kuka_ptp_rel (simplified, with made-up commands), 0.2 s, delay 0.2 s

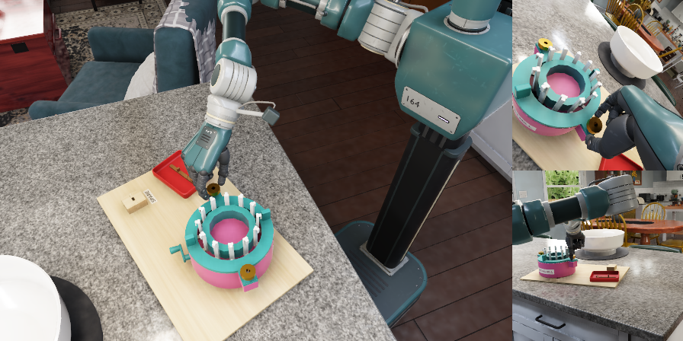R joints 114 59 -119 115 -111 47 -128, 550 -162 109, 2 6 -100, 97 26 3, 18, tips 15 23 124, 15 71 125, 6 42 70, -10 41 61, -22 39 56. Torso joints 717. Base. Camera 785 282 721, -41 -52 -75, -78 62 -1

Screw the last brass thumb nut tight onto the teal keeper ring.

PTP_REL {A1 -0.19, A2 0.29, A3 0.16, A4 -0.29, A5 1.41, A6 -0.53, A7 -2.46}
GRIP(18.6)
SET_middle({middle_x 0.0, middle_y 0.1, middle_z 1.0})
SET_ring({ring_x 0.0, ring_y -0.2, ring_z 1.1})
